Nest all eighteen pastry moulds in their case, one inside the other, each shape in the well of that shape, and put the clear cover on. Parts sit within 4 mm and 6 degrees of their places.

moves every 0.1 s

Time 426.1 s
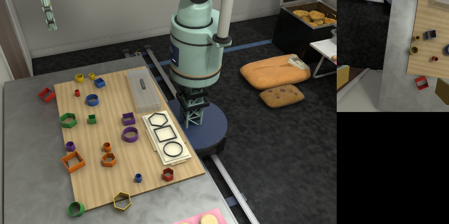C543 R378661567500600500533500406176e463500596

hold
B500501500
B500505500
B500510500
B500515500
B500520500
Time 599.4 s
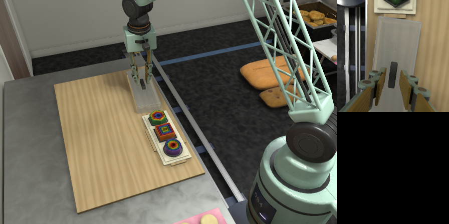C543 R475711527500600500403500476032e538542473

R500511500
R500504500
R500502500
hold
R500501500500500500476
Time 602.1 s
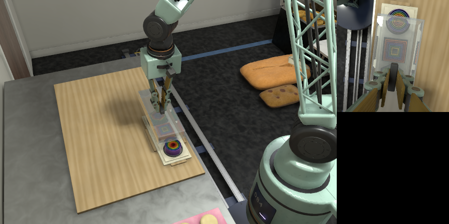C543 R494699472499600503405500469015e560521437

R514505464497498499500
R509506477
R505507487
R502504495498500499500
hold
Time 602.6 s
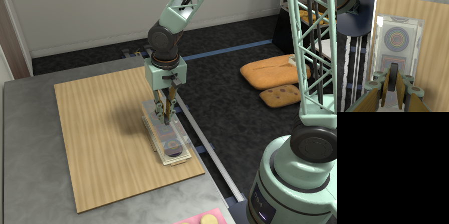C543 R499702460500600500406500467015e560520433

R500499500
hold
hold
hold
R500503500
R500506500
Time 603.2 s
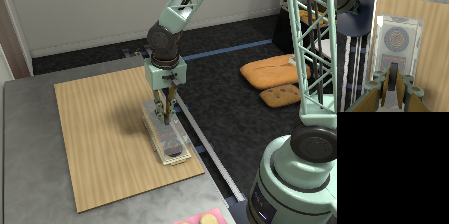C543 R499703460500600500406500467015e560520433

R500511500
R501513500
R500515500
R500514499
R500512499
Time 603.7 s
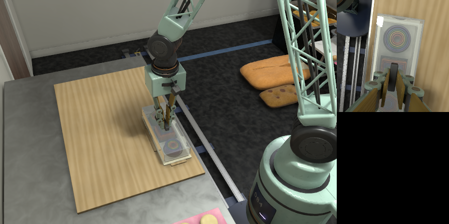C543 R498709460500600500406500467015e554523436

R501509500
R500505500
R500503500
hold
hold
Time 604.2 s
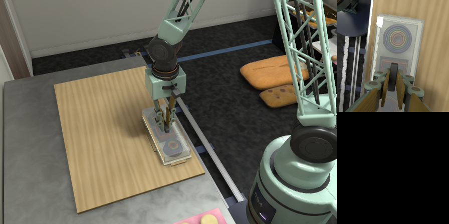C543 R499712460500600500406500467015e551524437

hold
R500500500
hold
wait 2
R500500500500500500510
hold
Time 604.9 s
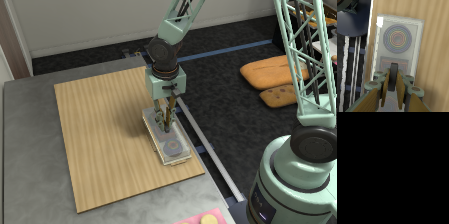C543 R499712460500600500406500467015e551524437

hold
hold
hold
R500496500
R499489500500500500540
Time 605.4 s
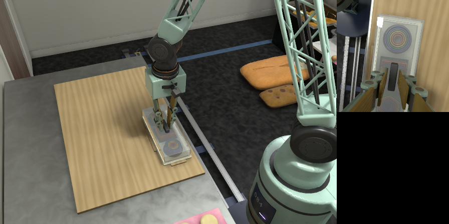C543 R499711460500600500406500467028e552524437

R500477500500500500540
R500468500500500500540
R500462500500500500532
R500462500
R500465500
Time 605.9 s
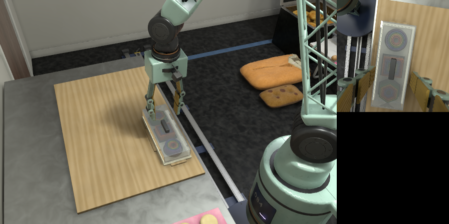C543 R498695460499600500406499467080e566518430

R501471500
R500479500
R500487500
R499494500
hold
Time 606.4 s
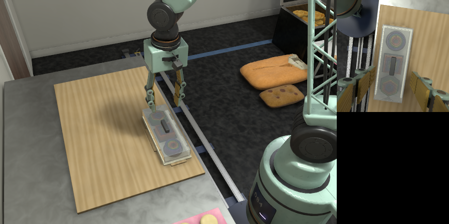C543 R499685460500600500406500467080e574515427

hold
hold
hold
hold
hold
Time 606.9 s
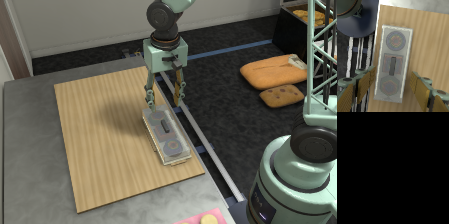C543 R499685460500600500406500467080e574515427

hold
hold
hold
hold
hold
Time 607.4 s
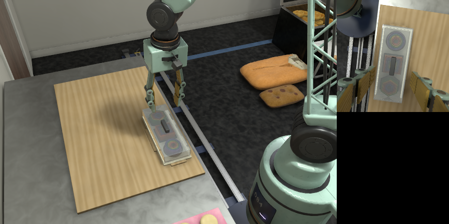C543 R499685460500600500406500467080e574515427

done
